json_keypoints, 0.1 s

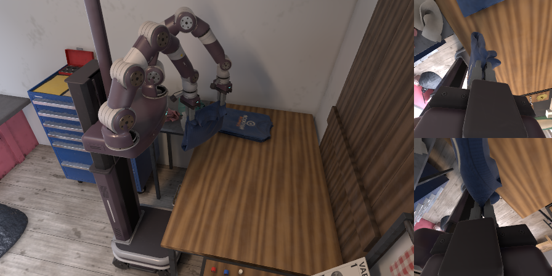R 252 145 1116, 0 0 -100, 81 -58 0, 11. L 380 320 1115, 0 -1 -100, 81 -58 0, 11. Base. Camera 511 -895 1865, -13 76 -64, 98 19 3
{"right": {"points": [251.8, 145.4, 1235.8, 239.5, 153.9, 1115.8, 264.4, 136.2, 1115.9]}, "left": {"points": [380.6, 320.3, 1234.9, 392.9, 310.6, 1114.9, 368.0, 328.5, 1114.8]}, "base": [0.0, 0.0, 0.000]}

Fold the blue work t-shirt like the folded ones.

{"right": {"points": [251.6, 140.7, 1237.2, 241.0, 148.6, 1117.2, 262.5, 133.3, 1117.2]}, "left": {"points": [380.1, 315.7, 1236.6, 390.8, 307.7, 1116.6, 369.1, 323.3, 1116.6]}, "base": [1.5, 5.5, 0.002]}
